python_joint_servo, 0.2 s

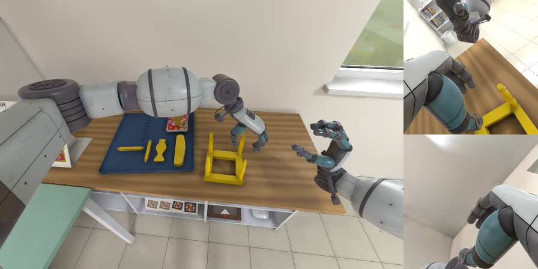R joints 54 64 -66 97 40 91 50, 543 -266 322, 6 93 36, 6 -37 93, 56, tips 21 20 153, 30 96 154, 6 96 154. L joints 99 27 -89 98 94 -55 -28, 633 -118 181, 1 2 -100, 7 100 2, 55, tips 22 -20 153, 34 -96 154, 9 -96 155. Torso joints 497. Base. Head 6 46. Camera 185 9 685, 69 7 -72, 10 -99 0
right.servo_j([0.937, 1.109, -1.143, 1.691, 0.690, 1.585, 0.878])
right.gripper.move(0.056)
right.move_thumb(0.021, 0.020, 0.153)
right.move_index(0.030, 0.096, 0.154)
right.move_middle(0.006, 0.096, 0.154)
left.servo_j([1.725, 0.471, -1.553, 1.714, 1.648, -0.953, -0.493])
left.gripper.move(0.055)
left.move_thumb(0.022, -0.020, 0.153)
left.move_index(0.034, -0.096, 0.154)
left.move_middle(0.009, -0.096, 0.155)
torso.move(0.497)
base.move(0.000, 0.000, 0.000)
head.move(0.105, 0.803)

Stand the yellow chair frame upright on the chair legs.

left.servo_j([1.676, 0.473, -1.576, 1.696, 1.609, -0.892, -0.486])
left.gripper.move(0.056)
left.move_middle(0.009, -0.096, 0.154)
